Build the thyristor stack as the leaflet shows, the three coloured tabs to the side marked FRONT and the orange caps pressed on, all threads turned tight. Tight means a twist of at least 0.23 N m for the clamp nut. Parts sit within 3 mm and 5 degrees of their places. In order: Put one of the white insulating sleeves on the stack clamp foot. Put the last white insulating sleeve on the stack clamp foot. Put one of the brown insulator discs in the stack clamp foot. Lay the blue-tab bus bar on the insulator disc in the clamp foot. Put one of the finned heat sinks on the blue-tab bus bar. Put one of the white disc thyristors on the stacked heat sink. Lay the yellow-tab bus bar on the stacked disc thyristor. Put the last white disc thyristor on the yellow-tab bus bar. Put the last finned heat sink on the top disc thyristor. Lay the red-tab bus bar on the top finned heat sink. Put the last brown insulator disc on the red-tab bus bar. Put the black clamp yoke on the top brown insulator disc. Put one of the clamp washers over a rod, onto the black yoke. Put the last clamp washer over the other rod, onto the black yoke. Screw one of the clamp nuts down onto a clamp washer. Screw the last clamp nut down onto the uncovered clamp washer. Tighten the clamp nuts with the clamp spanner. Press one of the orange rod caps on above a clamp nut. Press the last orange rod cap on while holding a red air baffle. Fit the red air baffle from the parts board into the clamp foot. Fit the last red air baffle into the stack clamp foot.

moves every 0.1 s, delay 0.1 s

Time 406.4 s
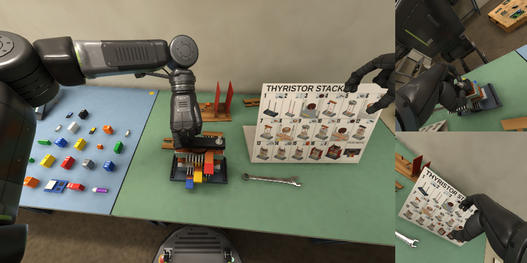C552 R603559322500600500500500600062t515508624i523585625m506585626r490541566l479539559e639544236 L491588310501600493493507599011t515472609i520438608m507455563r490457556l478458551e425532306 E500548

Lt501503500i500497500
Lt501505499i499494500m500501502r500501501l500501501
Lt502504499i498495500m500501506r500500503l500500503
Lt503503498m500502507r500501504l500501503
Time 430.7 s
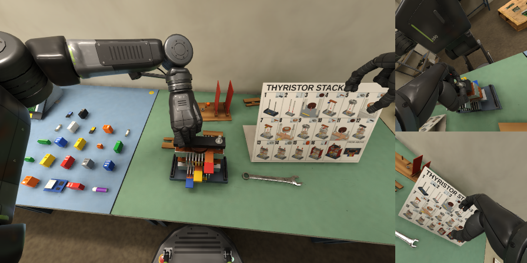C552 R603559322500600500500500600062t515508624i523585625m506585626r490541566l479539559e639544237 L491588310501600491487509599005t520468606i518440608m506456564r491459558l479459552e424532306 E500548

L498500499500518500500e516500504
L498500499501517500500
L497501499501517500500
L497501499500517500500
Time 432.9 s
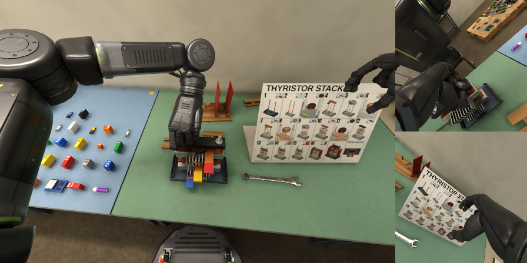C552 R604559322500600500500500600062t515508624i523585625m506585626r490541566l479539559e639544237 L491589310498600491524509597017t517475607i517430608m506456574r490460566l479460559e433532308 E500548

Ll500501501
hold
L499499499500497500500
L499498500500491500500
L498497500500485499500
L498498500500482499500
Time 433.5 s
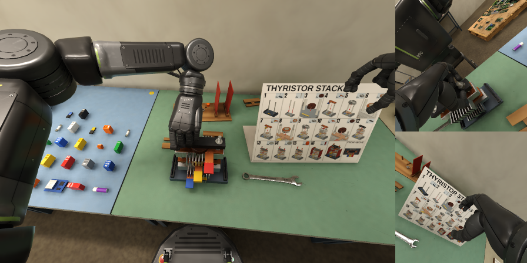C552 R603559322500600500500500600062t515508624i523585625m506585626r490541566l479539559e639544237 L491589310498600491520509598017t517475607i517430608m506456574r490460566l479461560e432533308 E500548

L498499499500482500500e485497496
L499499499500483500500
L500499500500483500500
L499499500500483500500
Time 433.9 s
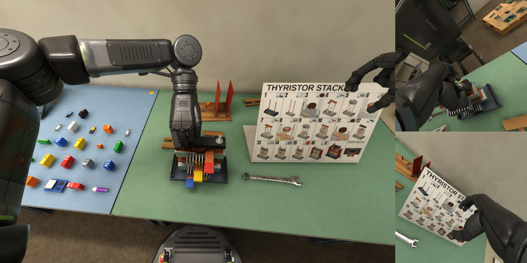C552 R604559322500600500500500600062t515508624i523585625m506585626r490541566l479539559e639544237 L491588310500600491497509600017t517475607i517430608m506456574r490460566l479461560e427532306 E500548

L499500499500483500500t500499499i500502499
L498500499500483499500t500496498i501505498m500500499r500500498l500500499e483498494
L499500500500486499500t500499499i500502499m499500500r500499500
L499500500500492500500t500496499i500504499m500500498r500500498l500500498
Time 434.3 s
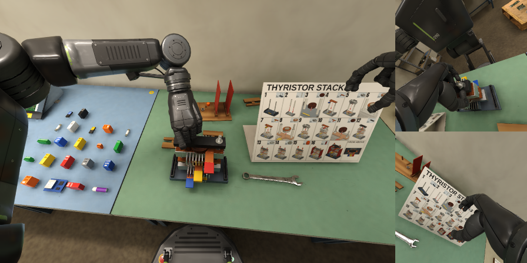C552 R604558322500600500500500600062t515508624i523585625m506585626r490541566l479539559e639544237 L491588310502600491475509596015t517474606i517432607m506456574r490460566l479461560e421532305 E500548

Lt500501501i500499501m500500501r500500501l501500501
hold
L499499499t500497501i500504501
Li500504501
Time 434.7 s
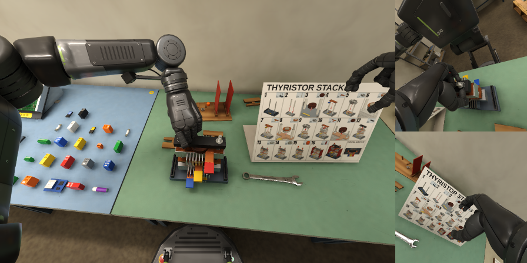C552 R604559322500600500500500600062t515508624i523585625m506585626r490541566l479539559e639544237 L491588311503600492468509594013t517473606i518433607m506456574r490460566l479461560e419531304 E500548

Li500505500
Lt501497500i501505500
Li501505500
Lt500498500i500501500
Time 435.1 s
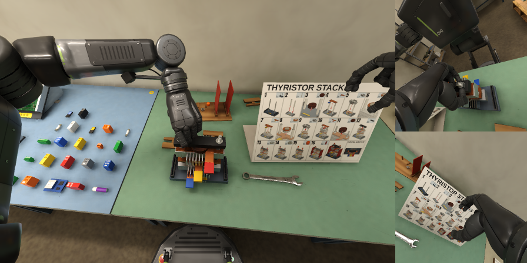C552 R604558322500600500500500600062t515508624i523585625m506585626r490541566l479539559e639544237 L491588311503600492468509594007t517469606i518438608m506456574r490460566l479461560e419531304 E500548

Lt500499499i500503498
Lt501492496i502509494m500500497r500500498l500500498
Lt501487493i503515491r500500497l500500497
Lt502485492i504517490m500500497l501500497
L499499499500503500500t502484492i504518490m500500497r500500497l501500497
L499499499500509500500m500500497r500500497
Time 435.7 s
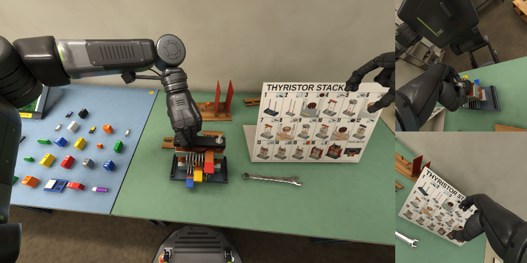C552 R604558322500600500500500600062t515508624i523585625m506585626r490541566l479539559e639544237 L491588311503600492468509594006t517468606i518439608m506456571r490460563l479461557e419531304 E500548

L499500499500514500500t502485493i504516491m500500497l500500497
L499500499500516500500t501490495i503512493m500500497r500500497
L498500499500517500500t500489495m500500497l500500498e515499504
L498500499500517500500t499488494i503514492m500500497r500499497l500499498
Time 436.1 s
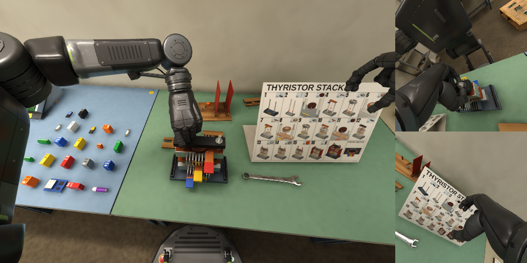C552 R604559322500600500500500600062t515508624i523585625m506585626r490541566l479539559e639544237 L491588310501600491482509598006t519468607i518439609m506456568r490460560l479461554e423532305 E500548

L498500499501517500500t499486493i503516491m500500497
L498500499500517500500t499485492i502517489m500500497
L499500499500517500500t499484491i504518489m500499498r499499498l500499499
L499500499500517500500e516498503
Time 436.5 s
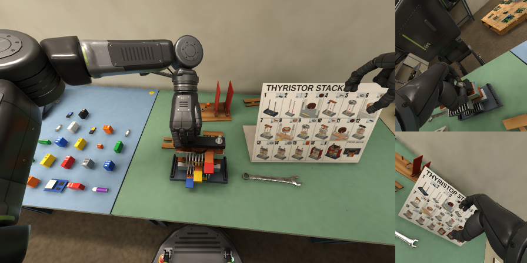C552 R603559322500600500500500600062t515508624i523585625m506585626r490541566l479539559e639544237 L491588310499600491507509599005t520468606i519439609m506456564r490459558l479460552e430533307 E500548

L499500499501517499500m500499499l500499499
L500500499500517500500
L500500499500517500500r500498499l500499499
L500500499500517500500
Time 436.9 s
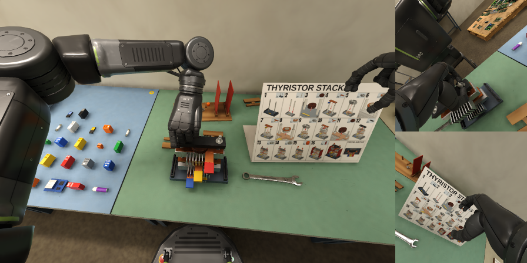C552 R604559322500600500500500600062t515508624i523585625m506585626r490541566l479539559e639544237 L491588310498600492526508596006t521468606i518439609m506455563r490459556l478459551e433532308 E500548

L500500498500514500500t498492496i502510495r500499500
L500500499500508500500t499500500i500501500r500501500l500501501
Lt499501500i500499500
L500500499t499502500i500498499r500501500
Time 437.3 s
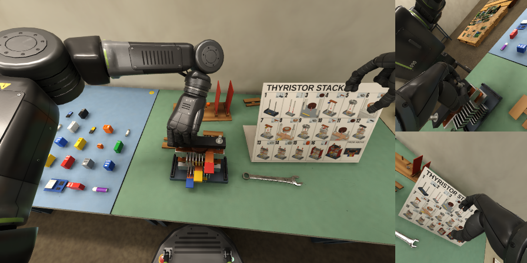C552 R604559322500600500500500600062t515508624i523585625m506585626r490541566l479539559e639544237 L491588310496600492542509590006t522468606i518439609m506455562r490457556l478458551e437532308 E500548

Lt499503500i500498499
Lt499504501i499497500
Lt497508501i499493499m500501504r500500503l501501502
Lt496509502m500502507r500501503l501501505
Lt495509502m500502508r500501507l501501505
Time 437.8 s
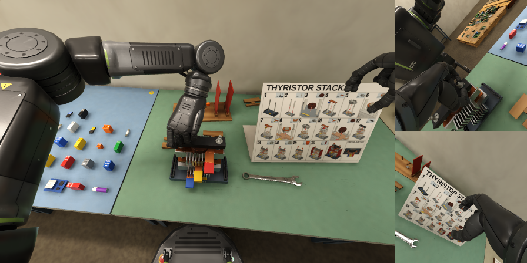C552 R604559322500600500500500600062t515508624i523585625m506585626r490541566l479539559e639544237 L491588310496600492542509590012t521472606i517435609m506455563r490458557l478459552e437532308 E500548

Lt496506500i500499500m500501507l500500503
Lt498500499m500499505l500500502
Lt500496499m500499503r500500502l500500502
Lt501495500r500500502
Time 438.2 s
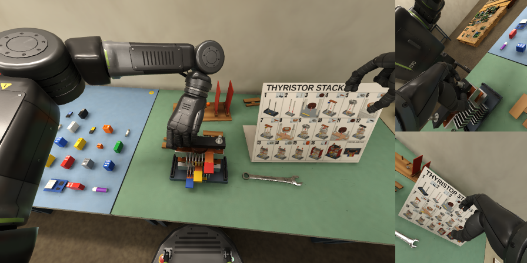C552 R604559322500600500500500600062t515508624i523585625m506585626r490541566l479539559e639544237 L491588310496600492542509590021t516480607i517431608m506457573r490460563l478460557e437532308 E500548

Lm500500501r500500502l501500502
Lt501498500r500500502
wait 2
Lt500498499
hold
L499499499500499500500
L499498499500494500500e497498499
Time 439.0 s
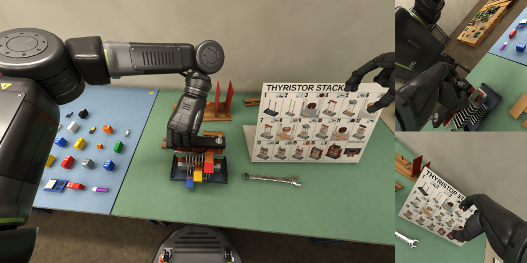C552 R603559322500600500500500600062t515508624i523585625m506585626r490541566l479539559e639544237 L491588310496600492542509590018t517476607i517431608m506456574r490460566l479460559e437532308 E500548

L498498499500488500500t500498499
L498498499500483500500
L498499499500482500500e488499498
L499499500500482500500t500501501
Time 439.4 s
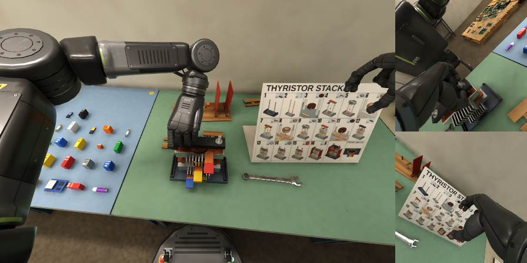C552 R603559322500600500500500600062t515508624i523585625m506585626r490541566l479539559e639544237 L491588310497600492530509595016t517474606i517431608m506456574r490460566l479460559e434533308 E500548

L499499500500482500500
L499499499500482499500
L499499499500482499500e484499496
L499499499500483500500
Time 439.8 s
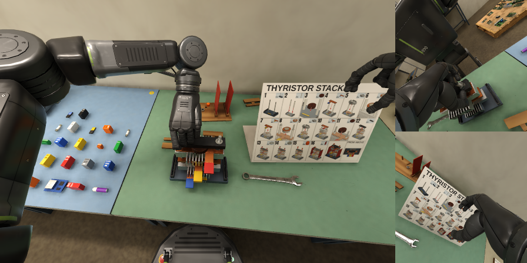C552 R604559322500600500500500600062t515508624i523585625m506585626r490541566l479539559e639544237 L491588310499600491507509599017t517475607i517431608m506456574r490460566l479460559e429533307 E500548

L499499500500482500500
L499499500500482500500
L499499500500482499500t500499500e484499495
L499500500500482500500t500497499i500503499m500500499r500500499
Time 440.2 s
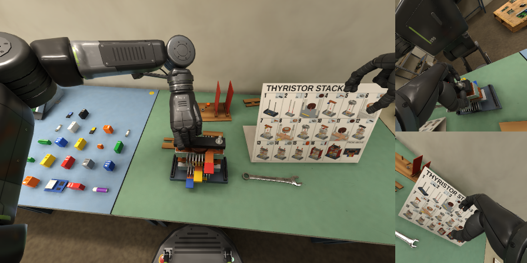C552 R604559322500600500500500600062t515508624i523585625m506585626r490541566l479539559e639545237 L491588311501600491480509598017t517475607i517431608m506456574r490460566l479460559e421532305 E500548

L499500500500484500500t500499500i500502500m499500500r500501500
L499500499500489500500t500498499i500503499r500500499
Lt500501500i500500501m500500501r500500501
hold
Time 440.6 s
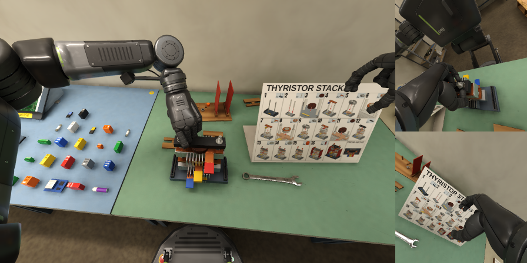C552 R604559322500600500500500600062t515508624i523585625m506585626r490541566l479539559e639544237 L491588311503600492463509593014t517473606i517433608m506457574r490460566l479460559e418532304 E500548

Lt500499500i500502500
Lt501496500i501505499
Li501506499
Lt500496500
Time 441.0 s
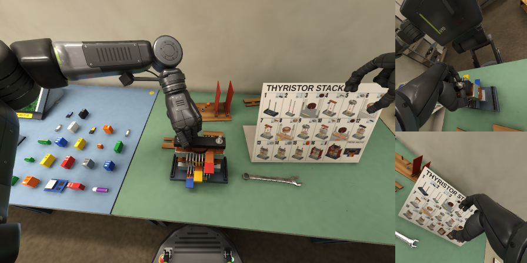C552 R604559322500600500500500600062t515508624i523585625m506585626r490541566l479539559e639544237 L491589311503600492463509592011t517472606i518435608m506457574r490460567l479460559e417532304 E500548

Li500505500
Li500504500
Lt500498500i500499500
Lt500499499i500503498r500500499
Lt501492496i502509495m500500497r500500497l500500498
Lt502487493i503515492
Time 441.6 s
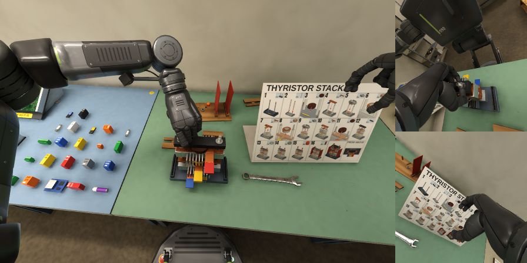C552 R604559322500600500500500600062t515508624i523585625m506585626r490541566l479539559e639544237 L491588311503600492463509592006t517468606i518439607m506456574r490460566l479460559e417532304 E500548

L499499499500501500500t502485493i503515492m500500497r500500497l501500497
L499500499500506500500t502484492i503517491m500500497r500500497
L499500499500512499500m500500497r500500497l501499498e511500504
L499500498500516499500m500500497r500500497l500500498
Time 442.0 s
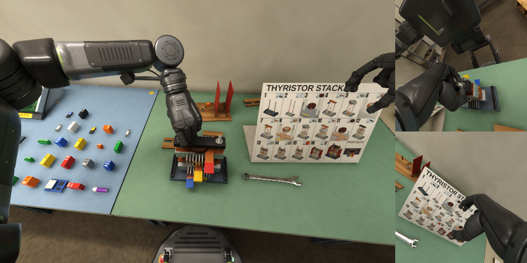C552 R604559322500600500500500600062t515508624i523585625m506585626r490541566l479539559e639544237 L491588311503600492467509594005t518468606i519440608m506456570r490460562l479460556e418532304 E500548

L499500498500517500500t501483491m500500497r500500497l500500498
L499500498500517500500
L498500499500516500500m500500497r500499497l500499498
L498500499500511500500
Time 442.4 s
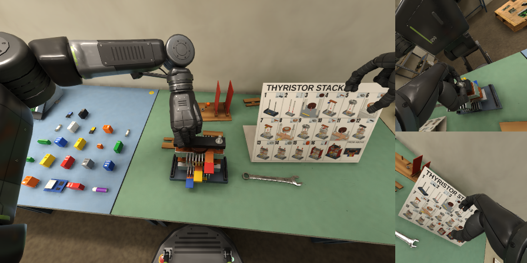C552 R604559322500600500500500600062t515508624i523585625m506585626r490541566l479539559e639544237 L491588310501600491488509599005t520468607i518440608m506456567r490460559l479460554e423532306 E500548

Lm500500497l500499498e506497501
hold
Lt498484491m500499498r499499499l500499498
hold
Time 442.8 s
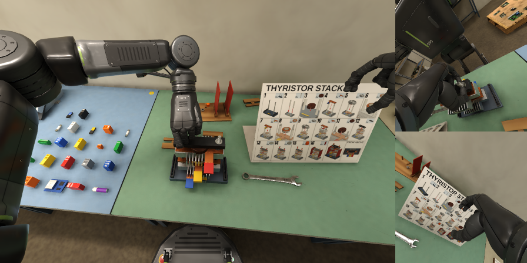C552 R603559322500600500500500600062t515508624i523585625m506585626r490541566l479539559e639544237 L491589311501600491494509599005t521468607i518440608m506456564r490459557l478459552e426532306 E500548

L497500499500504500500
L498500499500509500500r500499499
L498500499500511500500
hold
hold
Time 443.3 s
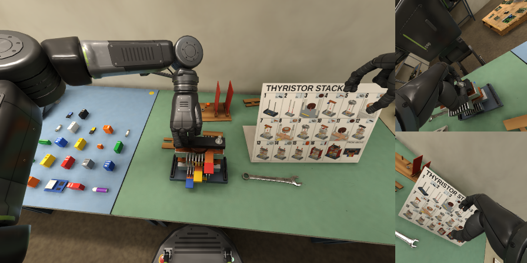C552 R603559322500600500500500600062t515508624i523585625m506585626r490541566l479539559e639544237 L491588310500600491502509600005t521468607i518440608m506455563r490458556l478458551e428533307 E500548

hold
L497500499500507500500
L497500499500513500500
hold
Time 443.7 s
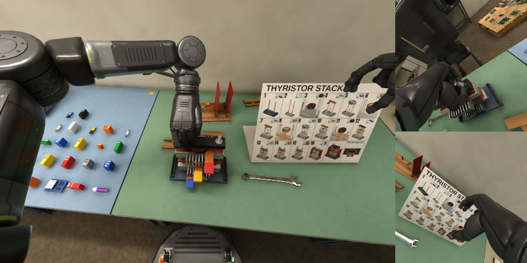C552 R603559322500600500500500600062t515508624i523585625m506585626r490541566l479539559e639544237 L491588310499600491509509599005t521468607i518440608m506455563r490458556l478458551e429533307 E500548

L498500499501506500500t496484491i504517489r500499500
hold
hold
hold
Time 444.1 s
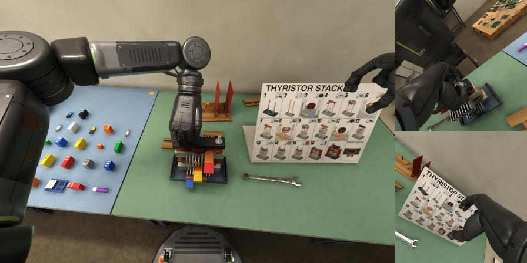C552 R603559322500600500500500600062t515508624i523585625m506585626r490541566l479539559e639544237 L491588310499600492515509598006t522468607i518440609m506455563r490457556l478458551e431533308 E500548

L498500499500507500500e507498501
L498500499500513500500
L498501499500518500500
L498501499500517500500t494484490i504518488
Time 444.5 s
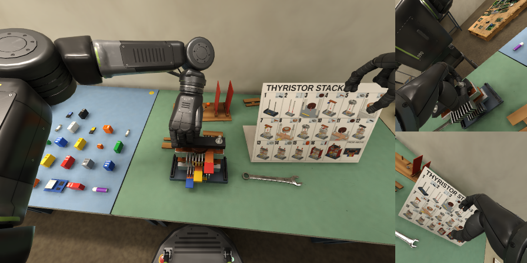C552 R603559322500600500500500600062t515508624i523585625m506585626r490541566l479539559e639544237 L491588310497600492527509596006t522468607i518440609m506455563r490457556l478458551e434532308 E500548

L497500499500512500500
hold
hold
hold
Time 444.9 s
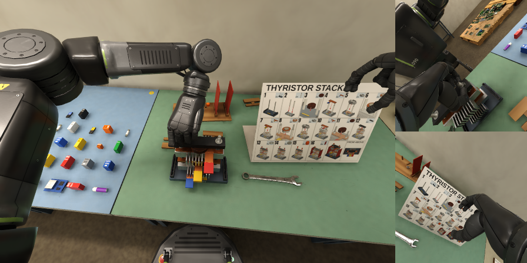C552 R603559322500600500500500600062t515508624i523585625m506585626r490541566l479539559e639544237 L491588310496600492537509593006t521468607i518439609m506455563r490457556l478458551e435533308 E500548

hold
Lt498491496i502510495
L500501498t501500500i500501500
Lt500501500i500499500
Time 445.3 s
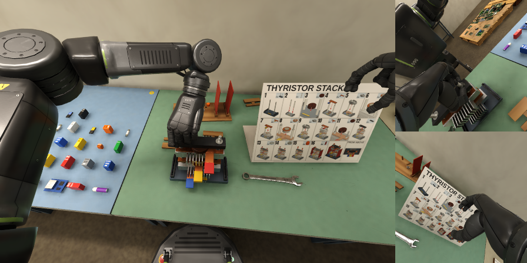C552 R604559322500600500500500600062t515508624i523585625m506585626r490541566l479539559e639544237 L491588310496600492537509592007t520469607i518439609m506455563r490457556l478458551e436533308 E500548

Lt500502500i500498500
Lt500503500i500498500
Lt499504500i499497499
Lt498508501i499492499m500501504r500502503l500501503
Lt496509502i499494499m500501507r500503504
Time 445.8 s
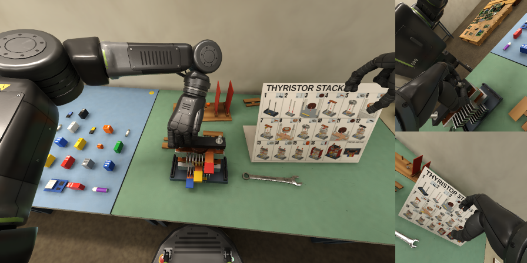C552 R604559322500600500500500600062t515508624i523585625m506585626r490541566l479539559e639544237 L491588310496600492537509592013t520472606i517435608m506456564r490457557l478458551e436533308 E500548

Lt496508501m500502508r500502506l501502506
Lt496505501m500500506l500501503
L499500500m500500504r500500503
Lt500497500m500499503r500500502l500500502
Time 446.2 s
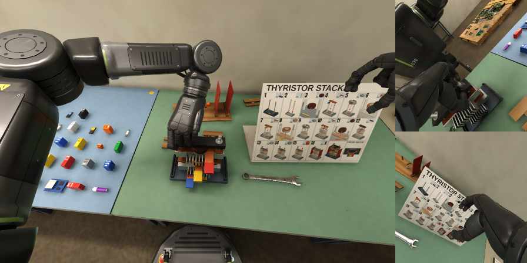C552 R604559322500600500500500600062t515508624i523585625m506585626r490541566l479539559e639544237 L491589310496600492537509592021t515480607i517431608m506457572r490460562l478460556e436533308 E500548

Lt501496500r500500502
Lr500500502
Lr500500502l500500502
Lt501498499r500500502
hold
Ll501501501
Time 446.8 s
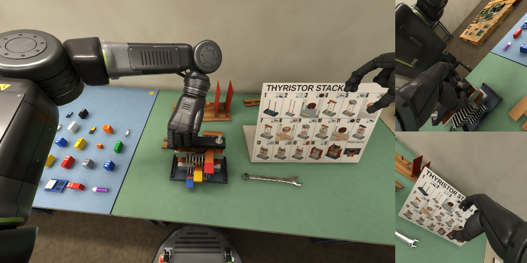C552 R603559322500600500500500600062t515508624i523585625m506585626r490541566l479539559e639544237 L491589310496600492537509592018t517476606i517431608m506456574r490460566l478460559e436533308 E500548

hold
L499499498500499500500e500496499
L499498499500494499500
L498498499500489499500t500498500
L498498500500490500500t500498499
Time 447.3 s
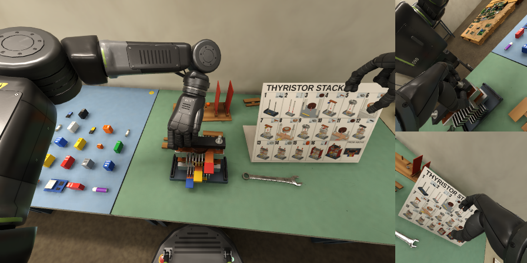C552 R603559322500600500500500600062t515508624i523585625m506585626r490541566l479539559e639544237 L491588310497600492533509594018t517476606i517431608m506456574r490460566l479461560e435532308 E500548

hold
Lt500499500
Lt500501501
hold
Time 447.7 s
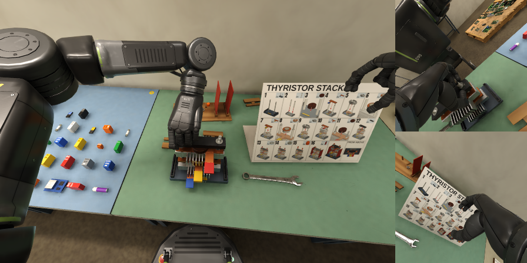C552 R604559322500600500500500600062t515508624i523585625m506585626r490541566l479539559e639544237 L491588310497600491527509596016t517474606i517431608m506456574r490460566l479461560e434532308 E500548

L499494499500498499500t500501500
L499486499500493499500
L498478499501488500500
L498475499500484500500e488485495
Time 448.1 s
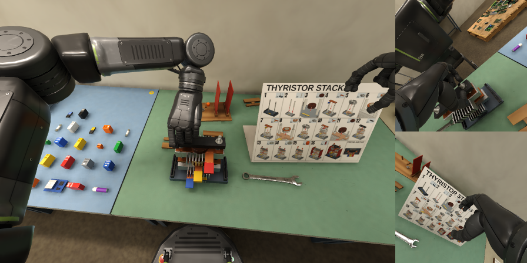C552 R604559322500600500500500600062t515508624i523585625m506585626r490541566l479539559e639544237 L491584310498600491520509598017t517475606i517431608m506456574r490460566l479461560e431531307 E500548

L498476499500484500500
L499481499500487500500
L499489499500492500500
L499495499
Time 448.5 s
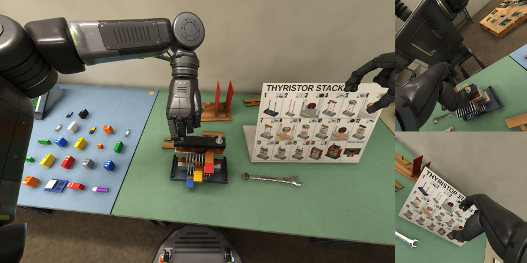C552 R604559322500600500500500600062t515508624i523585625m506585626r490541566l479539559e639544237 L491577310500600491502509600017t517475606i517431608m506456574r490460566l479461560e428526305 E500548

L499498499
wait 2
Ri500501500m500499499
Rt500495501i498506501m500488496
Rt500488500i495513500m499469481
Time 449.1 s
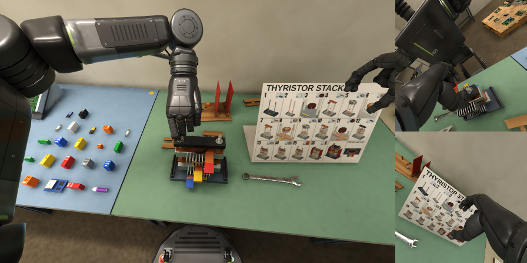C552 R604559322500600500500500600062t515508624i523586625m506584625r490541566l479539559e639544237 L491577310500600491502509600017t517475606i517431608m506456574r490460566l479461560e427526305 E500548

Rt500483499i494517499m500463463
Rt501485498i494512498m500471458
Ri496508498
hold
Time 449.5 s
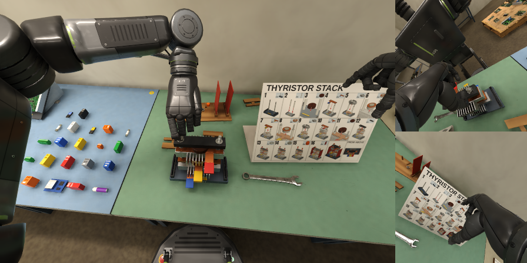C552 R604559322500600500500500600069t515489623i516604624m506544581r490541566l479539559e639544237 L491577310500600491502509600017t517475606i517431608m506456574r490460566l479461560e427526305 E500548

Rm500499494
Rm501500495
R494499502t500510501i500495501 L494498500500497500500
R486501508500499499500t500515501i500489502 L484496501501492500500
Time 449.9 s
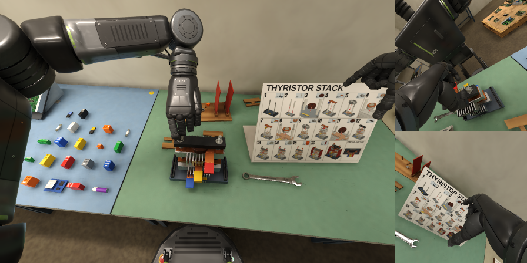C552 R603559323500600500500500600069t516490624i515605624m506543575r490541566l479539559e639544237 L491577310500600491501509600017t517475606i517431608m506456574r490460566l479461560e427526305 E500548

R474503517500498499500t500515498i500489501 L473494503501487500500e469496489
R462505525500497499500t500511493i500488497 L464493504501483500500e460495484
R455506531500497499500t500511487i500488491 L459492505500480501500e459494481
R452507534501497498500t500511485i500487484 L458490505501479501500
